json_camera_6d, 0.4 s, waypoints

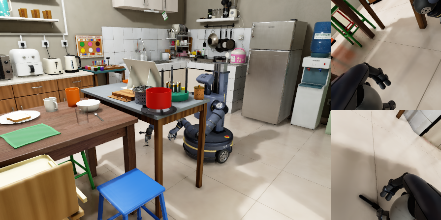R -220 384 2608, 0 95 31, -25 -30 92, 24, tips 15 27 125, 24 66 126, 7 66 125, -10 40 66, -21 39 59. L 75 302 2287, -1 95 32, 95 -9 29, 32, tips 15 -24 124, 24 -70 125, 6 -70 125, -10 -40 66, -22 -39 59. Base. Camera 1248, 0 -95 -32
{"right": {"position": [-0.220, 0.384, 2.608], "rotation": [-0.967, 0.076, -0.243, -0.254, -0.305, 0.918], "gripper": 0.024, "thumb": [0.015, 0.027, 0.125], "index": [0.024, 0.066, 0.126], "middle": [0.007, 0.066, 0.125], "ring": [-0.010, 0.040, 0.066], "little": [-0.021, 0.039, 0.059]}, "left": {"position": [0.075, 0.302, 2.287], "rotation": [-0.303, -0.304, 0.903, 0.953, -0.091, 0.289], "gripper": 0.032, "thumb": [0.015, -0.024, 0.124], "index": [0.024, -0.070, 0.125], "middle": [0.006, -0.070, 0.125], "ring": [-0.010, -0.040, 0.066], "little": [-0.022, -0.039, 0.059]}, "base": [0.000, 0.000, 0.000]}

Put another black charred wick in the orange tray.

{"right": {"position": [-0.220, 0.420, 2.621], "rotation": [-0.977, 0.070, -0.203, -0.215, -0.315, 0.924], "gripper": 0.024, "thumb": [0.015, 0.027, 0.125], "index": [0.024, 0.066, 0.126], "middle": [0.007, 0.066, 0.125], "ring": [-0.010, 0.040, 0.066], "little": [-0.021, 0.039, 0.059]}, "left": {"position": [0.075, 0.302, 2.287], "rotation": [-0.303, -0.304, 0.903, 0.953, -0.091, 0.290], "gripper": 0.032, "thumb": [0.015, -0.024, 0.124], "index": [0.024, -0.071, 0.125], "middle": [0.006, -0.070, 0.125], "ring": [-0.010, -0.040, 0.066], "little": [-0.021, -0.039, 0.059]}, "base": [0.000, 0.000, 0.000]}
